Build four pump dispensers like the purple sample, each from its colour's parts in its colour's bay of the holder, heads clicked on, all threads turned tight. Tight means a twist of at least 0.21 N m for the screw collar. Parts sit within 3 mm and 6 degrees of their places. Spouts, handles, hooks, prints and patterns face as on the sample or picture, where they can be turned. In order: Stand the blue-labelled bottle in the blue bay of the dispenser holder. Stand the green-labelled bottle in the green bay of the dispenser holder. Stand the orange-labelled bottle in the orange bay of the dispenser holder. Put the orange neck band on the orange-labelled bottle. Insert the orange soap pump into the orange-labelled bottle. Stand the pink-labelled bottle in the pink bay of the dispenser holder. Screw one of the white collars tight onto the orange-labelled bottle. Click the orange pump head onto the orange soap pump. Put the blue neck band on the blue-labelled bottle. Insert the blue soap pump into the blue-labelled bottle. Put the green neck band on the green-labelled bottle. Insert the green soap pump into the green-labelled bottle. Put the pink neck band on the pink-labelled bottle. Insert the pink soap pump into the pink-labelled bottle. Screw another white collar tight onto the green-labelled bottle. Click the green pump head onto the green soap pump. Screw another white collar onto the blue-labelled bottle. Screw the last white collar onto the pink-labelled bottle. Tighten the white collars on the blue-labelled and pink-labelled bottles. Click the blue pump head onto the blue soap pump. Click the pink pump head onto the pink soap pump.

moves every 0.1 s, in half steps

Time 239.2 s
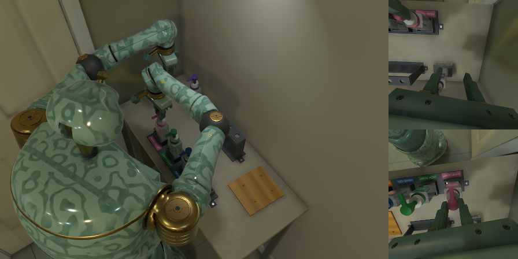C555 R463759450500600501435499576023e512701396 L470746492500600500460500592048e406704460

R501518498
R501508498
R498502499
R498496499
hold
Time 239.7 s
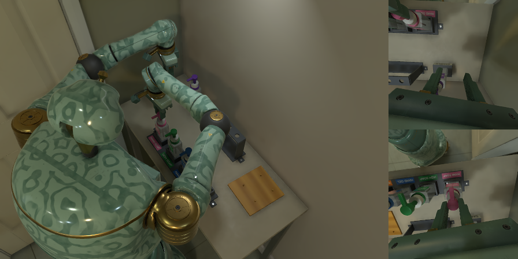C555 R463759450500600500435500576023e512700396 L470747493500600500460500592048e406704460

hold
hold
R501500498
R501502498500500500518
hold
R498502499
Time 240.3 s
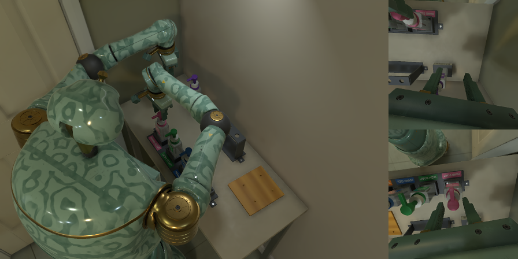C555 R463759450500600500435500576041e512701396 L470746493500600500460500592048e406704460

hold
R498496499
R501478498
R505458493
R510436482
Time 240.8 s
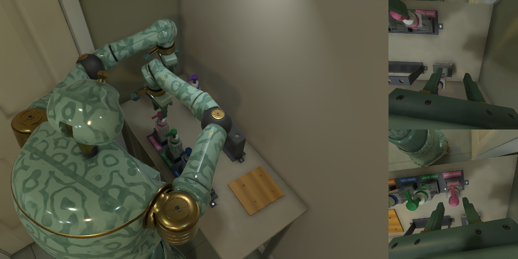C555 R463755449500600500435500576041e513698396 L470746493500600500460500592048e406704460

R518420471
R526420462
R527426458
R521446466
R514464476
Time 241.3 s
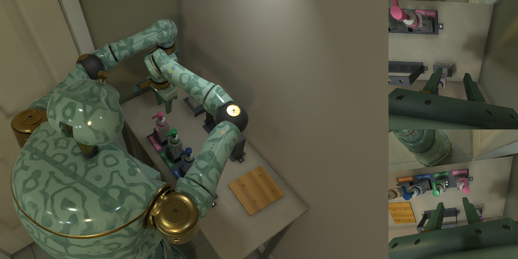C555 R469735440500600500435499576041e523686392 L470746492500600500460500592048e406704460

R508482488
hold
hold
hold
hold
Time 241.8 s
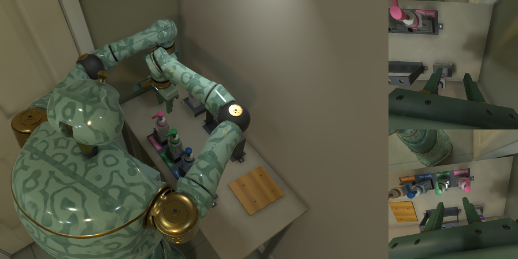C555 R470734439500600500435500576041e524685391 L470746493500600500460500592048e406704460

hold
hold
hold
hold
hold
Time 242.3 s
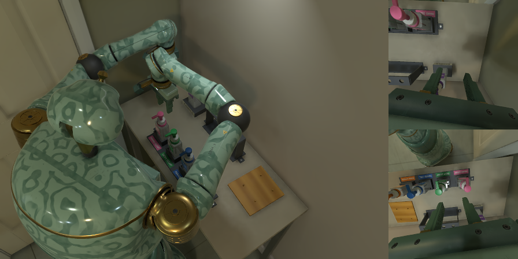C555 R470734439500600500435500576041e524685391 L470746493500600500460500592048e406704460

done
